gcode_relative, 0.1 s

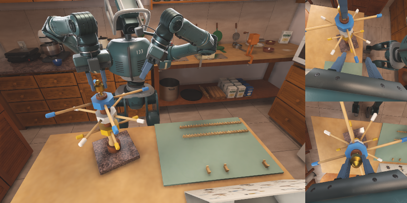R 506 -101 378, 0 1 -100, -32 95 1, 33. L 451 69 398, -7 -49 -87, -99 13 0, 58. Base. Camera 1039 55 655, -82 6 -56, 10 100 -3

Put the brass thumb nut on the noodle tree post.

T1 G91 G1 X-0.4 Y-0.5 Z-2.6 A0.0 B0.0 C0.0 S0.4
